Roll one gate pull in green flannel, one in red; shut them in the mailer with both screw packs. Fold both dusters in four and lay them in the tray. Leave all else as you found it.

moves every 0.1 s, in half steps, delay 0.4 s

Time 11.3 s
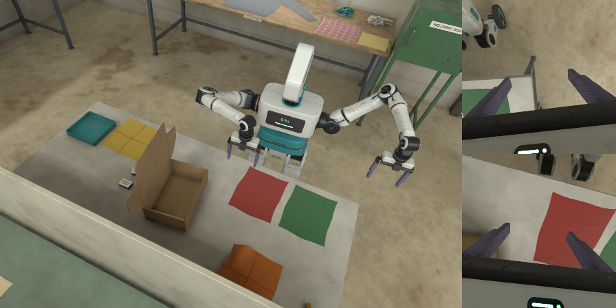C549 R533800501500600500594500466128e483744556 L705792475500600500594500466128e705718549

hold
B505500500
B518500500
B534500500
B545500500
B545500500
B536500501
B519500501
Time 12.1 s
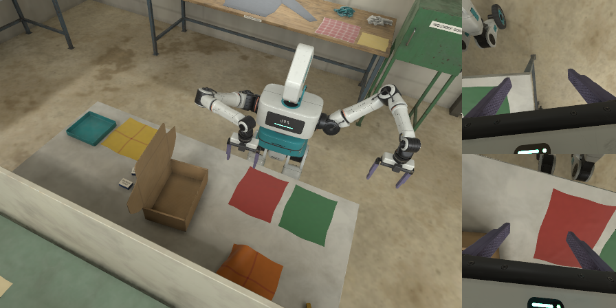C549 R532800497500600499594500466128e482744553 L704792470500600500594500467128e704718547

B505500497
B498500487
B498500475
L498500497 B499500464
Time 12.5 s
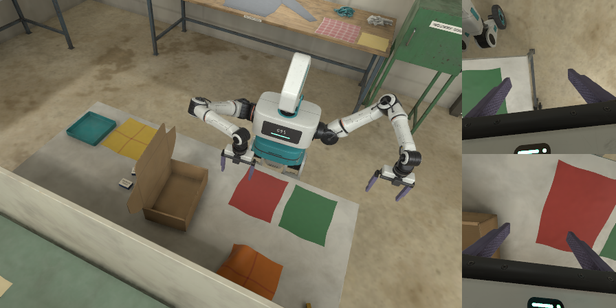C549 R525801479500600500594500467128e475744534 L698793453500600500594500467128e697718528

R497500500 B500500453
R498500501 L497500500 B500500444
R498500501 B501500436
B501500430
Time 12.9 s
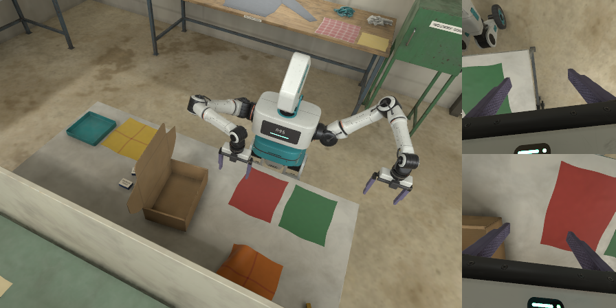C549 R520800485500600500592500460128e473744543 L690792447500600500592500460128e695718522

B500500426
B500500424
B500500424
L499500498 B500500425
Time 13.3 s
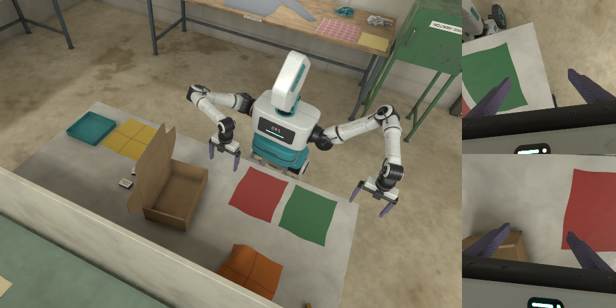C549 R508800498500600500584500446128e471744559 L669792433500600500584500446128e688718508

B500500429
B500500435
B500500443
B500500452
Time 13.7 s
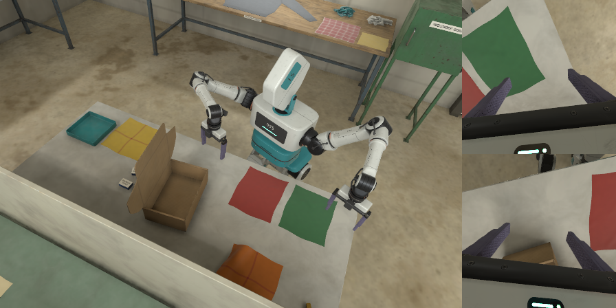C549 R494800519500600500569500428128e473744588 L636792419500600500569500428128e672718488

L503500500 B500500462
B500500473
R502500499 B500500485
R500500497 L503500500
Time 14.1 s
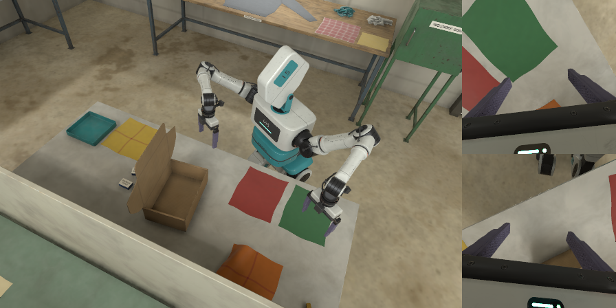C549 R487800539500600500555500416128e480744612 L608792414500600500555500416128e655718474

hold
L502500499
hold
hold
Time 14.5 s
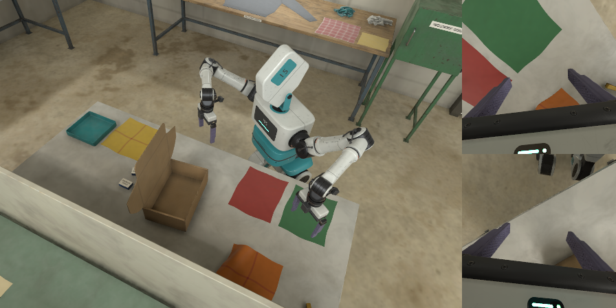C549 R486800547500600500548500413128e484744621 L597792413500600500549500413128e647718469

L500500493499506498460
L501502484499510498460e507516482
L502504476498516497460e511526472
L503504468495522496500e504524472
L502504463494528495460
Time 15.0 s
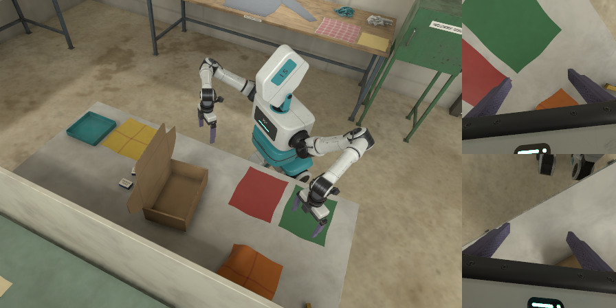C549 R486800546500600500549500413128e484744621 L598792413500600500548500412128e647718469

L503506460495530494470
L503506458495528494500
L503508458494528495500
L503508460494530495500
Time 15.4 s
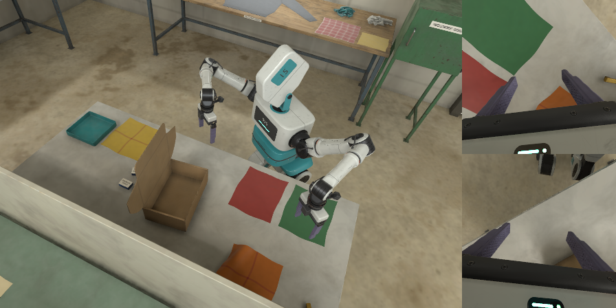C549 R486800546500600500549500413128e484744621 L598793408502600498538497407090e648722465

L503508460494530495500
L501508459494528495500
L501508459494528495500
L501508459494530495500
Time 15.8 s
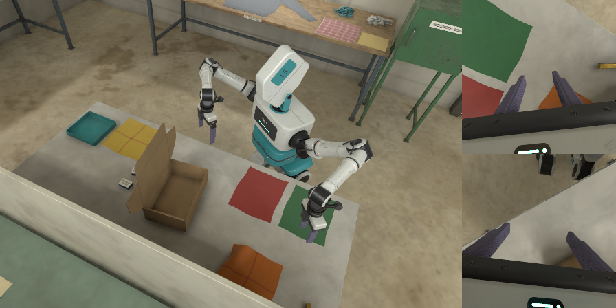C549 R486800546500600500549500413128e484744621 L599794399505600493516492402060e646725460

L503510460495530496500
L503510460495530496500
L501510459494528495500
L501510459494528495500
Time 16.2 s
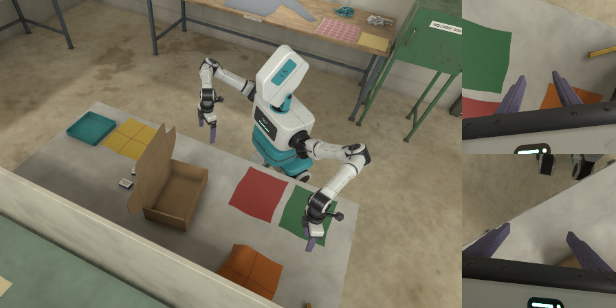C549 R486800546500600500549500413128e484744621 L599796390507599488494488401060e644728455

L500510460494530495500
L500510460492530493500
L501510459491528492500
L503510460490526490500
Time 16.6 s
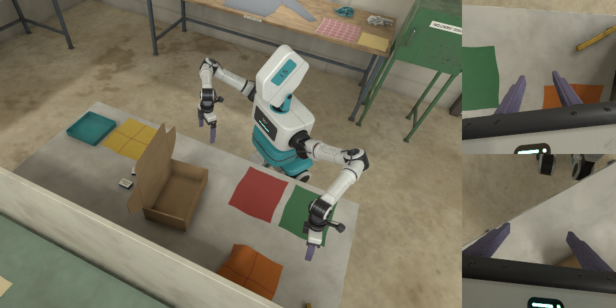C549 R486800546500600500549500413128e484744621 L600799380507598482469485406060e642732451

L504512459489524488500
L503510458486524488500
L501512459486524488500
L503512460488524487500
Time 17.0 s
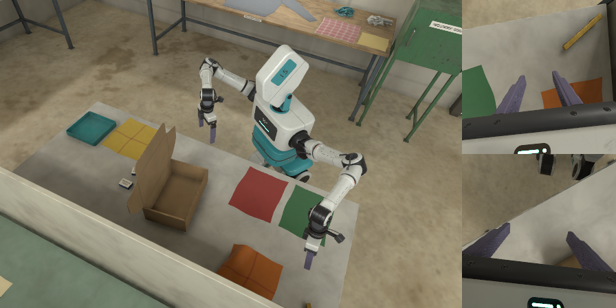C549 R486800546500600500549500413128e484744621 L600801372508597475448483416060e640735448

L501514459488524487500
L501514459488524487500
L501514459488524487500
L501514459486524488500
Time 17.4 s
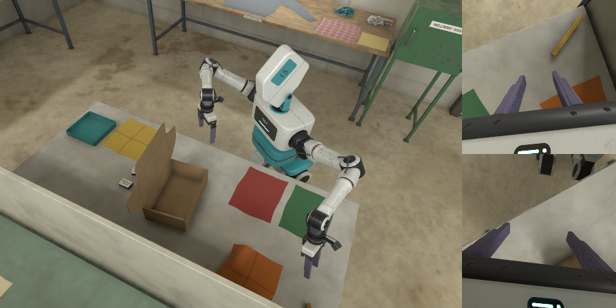C549 R486800546500600500549500413128e484744621 L601803363511593465432481429060e638736446

L501514459486526488500
L501516462488526487500
L501518462488524487500
L500516460488524487500
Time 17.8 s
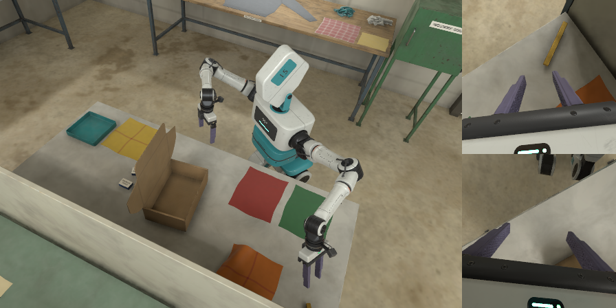C549 R486800546500600500549500413128e484744621 L601806354513588454418483445060e637738444

L500516460488524487500
L500518460486524488500
L501518462486524488500
L501516464488522487500
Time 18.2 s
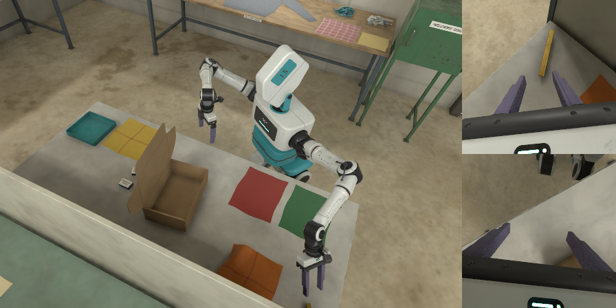C549 R486800546500600500549500413128e484744621 L601810345512582444408488463060e637741442

L500514467489520488500
L498512474491516492500
L500508483494512495500
L500504490
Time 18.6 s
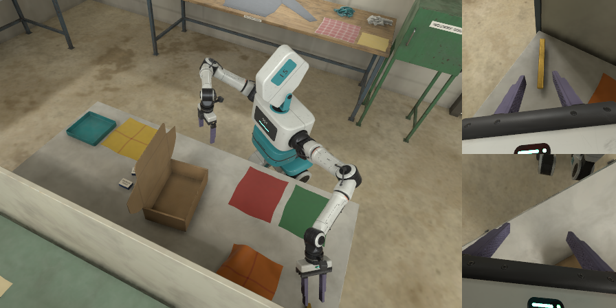C549 R486800546500600500549500413128e484744621 L601813337509576436402493479060e637744441

L500502497499502498500
hold
hold
L502504496
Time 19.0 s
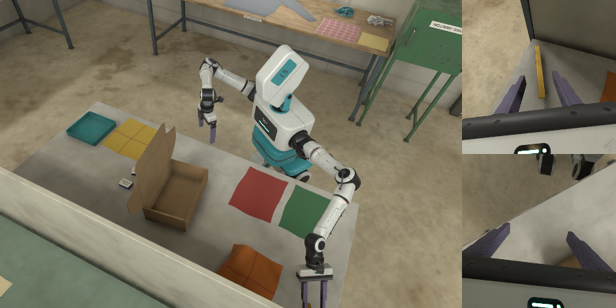C549 R486800546500600500549500413128e484744621 L601816332506571430400500492060e637747440

L501508492
L501516484
L500518480
L503522478
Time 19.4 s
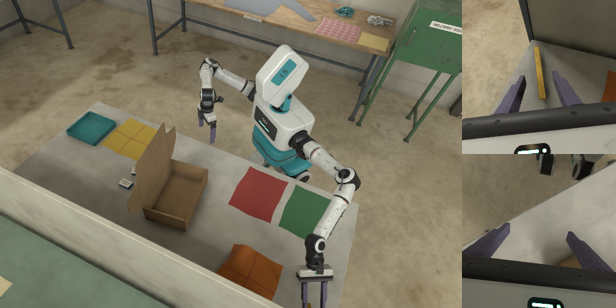C549 R486800546500600500549500413128e484744621 L601816331505571430400500492060e636747439

L502524476
L501526474
L501524474
L502524476
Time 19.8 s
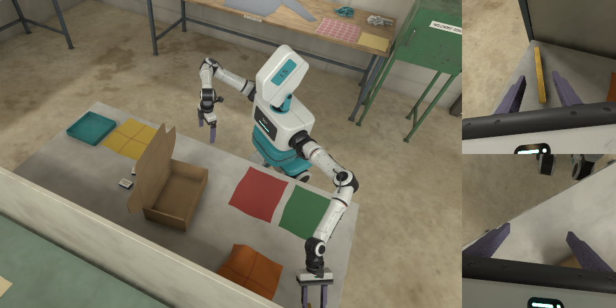C549 R486800546500600500549500413128e484744621 L602819328506571430400500492060e635750438

L502520479
L501516484
L499510488
hold
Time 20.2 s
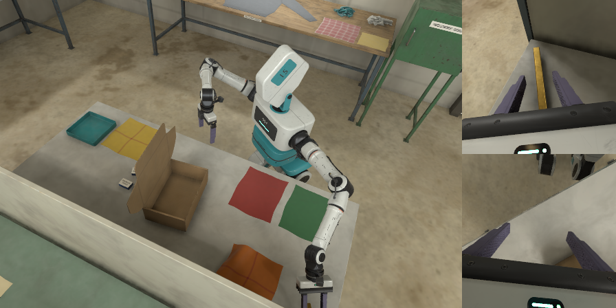C549 R486800546500600500549500413128e484744621 L602825322506571430400500492060e629756434

hold
L500500500
hold
L500500500500500500460
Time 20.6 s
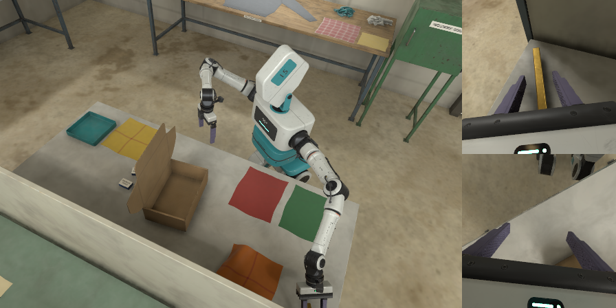C549 R486800546500600500549500413128e484744621 L602829319506571430400500492060e626758433

L500500500500500500460
L500500500500500500460
L500500500500500500460
L500500500500500500473
hold
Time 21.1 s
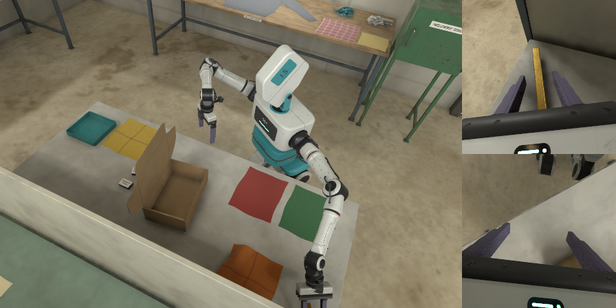C549 R486800546500600500549500413128e484744621 L602829319505571430400500492060e626758433

hold
hold
hold
hold
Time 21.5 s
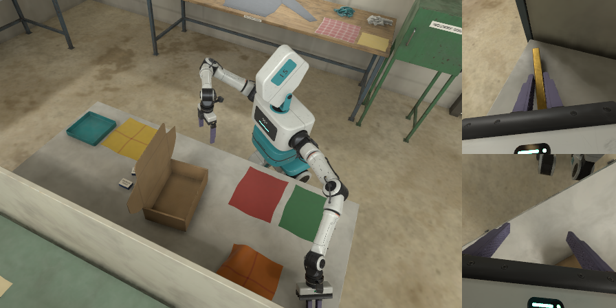C549 R486800546500600500549500413128e484744621 L602829319505571430400500492020e626758433

L501488504
L500472510
L497450520
L496438528
L497436532
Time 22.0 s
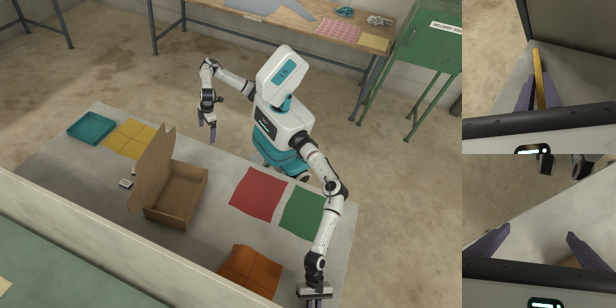C549 R486800546500600500549500413128e484744621 L602828319506571430400500492018e627758433

L500440533
L501454534500506500500
L501470537500512500500
L503482540500520500500
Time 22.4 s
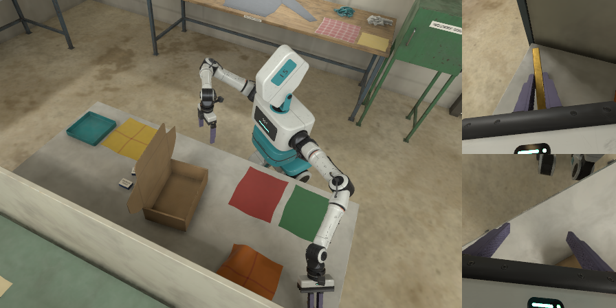C549 R486800546500600500549500413128e484744621 L602819324505571430400500493018e631753435

L501486542500528500500
L501488544500530500500
L504488545500530500500
L505488546500530500500
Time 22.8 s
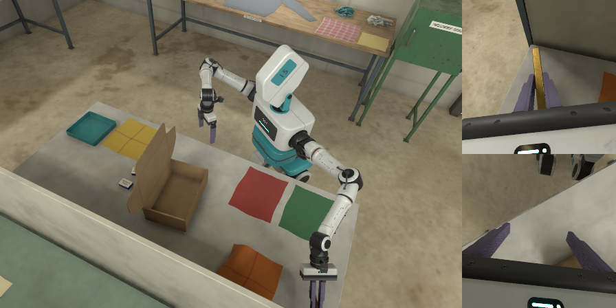C549 R486800546500600500549500413128e484744621 L602811332501571430400500499018e640748440

L506490548500530500500
L507492550500530500500
L507492550500530500500
L509492551500530500500
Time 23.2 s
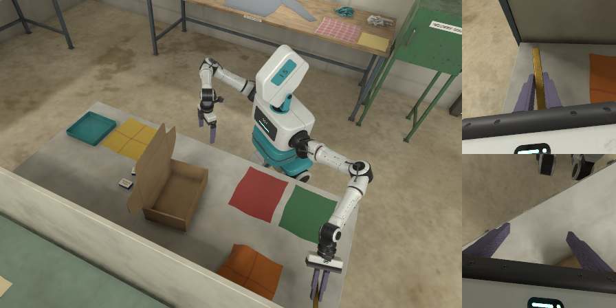C549 R486800546500600500549500413128e484744621 L603809343482571432403500525018e655744450

L507492552500532500500
L507492552500532500500
L507494555500530500500
L507494555499530498500
